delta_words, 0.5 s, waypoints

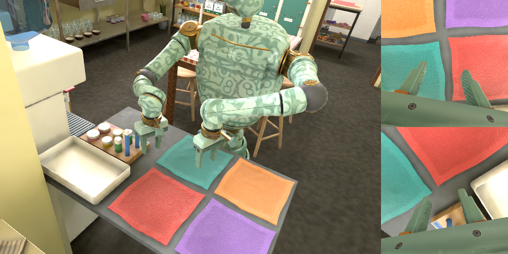R -74 679 793, 1 100 1, -80 1 -60, 47. L 125 661 726, 0 100 0, -76 0 -65, 59. Base. Camera 816, 6 58 81, 99 -11 0

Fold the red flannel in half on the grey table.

R right 17 down 27 near 32 ccw 21 open 2 L left 25 down 41 near 55 tipnear 1 ccw 18 close 7 B500500500
